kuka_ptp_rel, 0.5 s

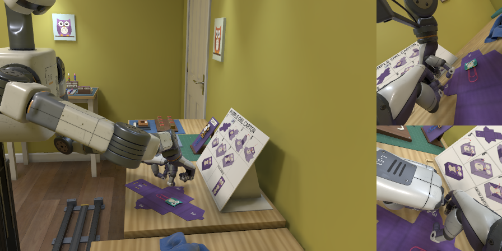R joints 70 23 -97 88 49 -49 43, 558 10 19, -6 -5 -100, 79 61 -8, 31, tips 16 15 107, 16 78 107, 6 43 74, -10 40 66, -21 39 59. L joints 3 19 -31 106 14 -25 3, 532 36 25, 49 -31 -81, -69 44 -58, 0, tips 21 -44 80, 18 -48 125, 6 -44 74, -10 -40 66, -22 -39 60. Torso joints 723. Base. Camera 389 -1114 593, 17 94 -28, 99 -16 3

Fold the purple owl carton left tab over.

R: PTP_REL {A1 -0.45, A2 -1.03, A3 0.15, A4 -1.68, A5 0.66, A6 0.45, A7 -0.82}
R: GRIP(31.3)
L: PTP_REL {A1 0.21, A2 -0.09, A3 -0.10, A4 -0.42, A5 0.07, A6 0.20, A7 -0.01}
